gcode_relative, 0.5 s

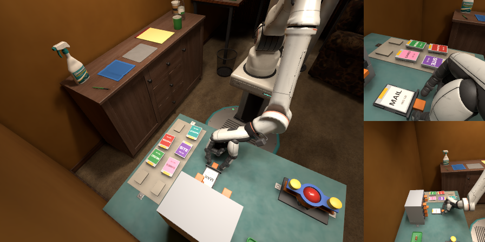R 625 78 24, 50 6 -86, 11 -99 0, 20, tips 21 37 176, 22 95 178, 9 62 105, -14 57 94, -30 56 84. Base. Camera 939 200 719, -46 -43 -78, -61 79 -7

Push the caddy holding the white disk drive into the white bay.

G91 G1 X2.0 Y0.5 Z-6.5 A0.0 B0.0 C0.0 S14.5
M100 (thumb) 0.2 5.2 0.0
M100 (index) 0.3 -4.6 -0.1
